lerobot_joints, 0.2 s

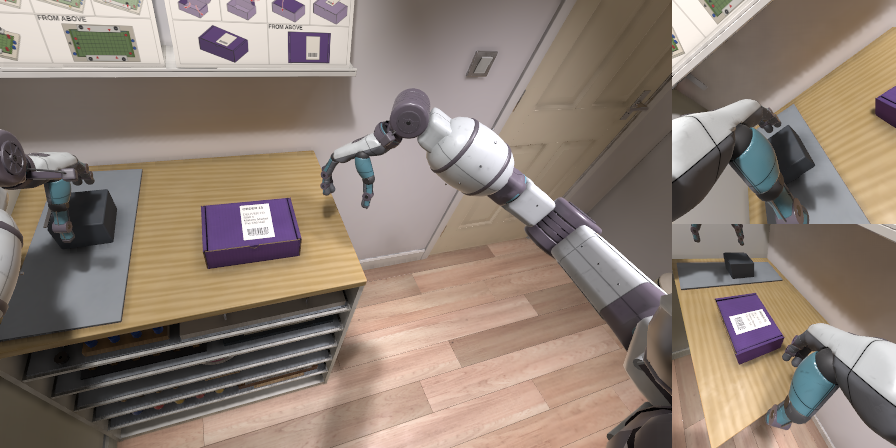R joints 87 39 -51 98 74 -85 24, 743 -104 1038, -30 11 -95, 84 50 -21, 89, tips 21 3 153, 30 113 154, 6 113 154. L joints 91 54 -52 75 70 -66 1, 888 470 1043, 2 1 -100, -98 21 -1, 119, tips 22 23 146, 30 -139 148, 6 -139 149. Torso joints 467. Base. Camera 226 276 1630, 55 -39 -74, -44 -89 14
{"right_j1.pos": 86.6, "right_j2.pos": 38.7, "right_j3.pos": -50.6, "right_j4.pos": 98.2, "right_j5.pos": 73.6, "right_j6.pos": -84.7, "right_j7.pos": 24.2, "right_grip.pos": 75, "right_thumb_x.pos": 21.2, "right_thumb_y.pos": 3.2, "right_thumb_z.pos": 153.2, "right_index_x.pos": 30.2, "right_index_y.pos": 113.1, "right_index_z.pos": 154.2, "right_middle_x.pos": 5.6, "right_middle_y.pos": 112.7, "right_middle_z.pos": 154.0, "left_j1.pos": 90.6, "left_j2.pos": 54.3, "left_j3.pos": -51.7, "left_j4.pos": 75.1, "left_j5.pos": 69.7, "left_j6.pos": -66.0, "left_j7.pos": 1.4, "left_grip.pos": 100, "left_thumb_x.pos": 21.7, "left_thumb_y.pos": 23.3, "left_thumb_z.pos": 146.0, "left_index_x.pos": 29.9, "left_index_y.pos": -139.0, "left_index_z.pos": 148.5, "left_middle_x.pos": 5.8, "left_middle_y.pos": -138.9, "left_middle_z.pos": 149.5, "t1.pos": 467.4, "forward.pos": 0.0, "left.pos": 0.0, "turn_left.pos": 0.0}

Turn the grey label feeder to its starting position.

{"right_j1.pos": 86.6, "right_j2.pos": 38.6, "right_j3.pos": -50.7, "right_j4.pos": 98.0, "right_j5.pos": 73.5, "right_j6.pos": -84.7, "right_j7.pos": 24.1, "right_grip.pos": 76, "right_thumb_x.pos": 21.3, "right_thumb_y.pos": 2.2, "right_thumb_z.pos": 153.2, "right_index_x.pos": 29.4, "right_index_y.pos": 113.8, "right_index_z.pos": 154.7, "right_middle_x.pos": 5.7, "right_middle_y.pos": 112.9, "right_middle_z.pos": 154.0, "left_j1.pos": 89.8, "left_j2.pos": 55.8, "left_j3.pos": -51.2, "left_j4.pos": 78.0, "left_j5.pos": 70.3, "left_j6.pos": -67.1, "left_j7.pos": 3.0, "left_grip.pos": 100, "left_thumb_x.pos": 21.8, "left_thumb_y.pos": 23.8, "left_thumb_z.pos": 146.2, "left_index_x.pos": 29.8, "left_index_y.pos": -139.6, "left_index_z.pos": 147.8, "left_middle_x.pos": 5.9, "left_middle_y.pos": -138.9, "left_middle_z.pos": 149.4, "t1.pos": 467.3, "forward.pos": 0.1, "left.pos": 0.1, "turn_left.pos": 0.0}
